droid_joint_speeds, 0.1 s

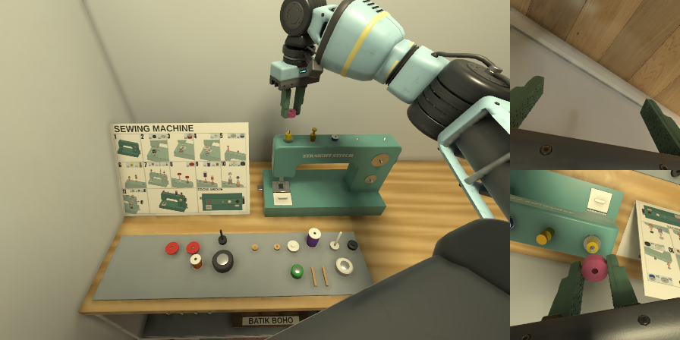R joints 114 37 -78 64 87 -105 21, 602 -313 1110, 0 1 -100, -11 99 1, 27. L joints 3 8 0 32 2 -15 90, 46 355 372, 3 12 -99, -100 1 -3, 110. Torso joints 466. Base. Head -22 43. Camera 151 -31 1390, 68 -27 -68, -38 -93 0

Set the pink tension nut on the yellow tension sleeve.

[-0.05, 0.02, 0.00, 0.01, -0.02, 0.05, -0.02, 0.84, 0.00, 0.00, 0.00, 0.00, 0.00, 0.00, 0.00, 0.00, 0.000, 0.000, 0.000, 0.00, 0.00, 0.00]
